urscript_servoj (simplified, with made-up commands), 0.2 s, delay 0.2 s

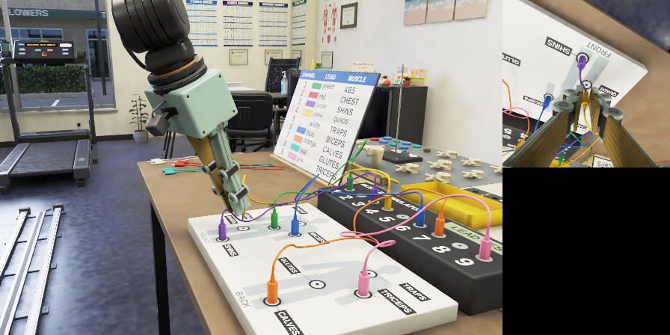R joints 44 47 114 73 23 -133, 671 -432 868, 40 14 -91, -35 94 0, 12. Torso joints 164. Base. Camera 454 -1122 1117, 33 91 -25, 94 -34 0
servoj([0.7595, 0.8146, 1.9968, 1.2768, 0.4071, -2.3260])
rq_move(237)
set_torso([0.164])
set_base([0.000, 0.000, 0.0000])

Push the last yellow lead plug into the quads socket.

servoj([0.7596, 0.8336, 1.9943, 1.3136, 0.4035, -2.3664])
rq_move(254)
set_base([0.000, 0.000, -0.0001])
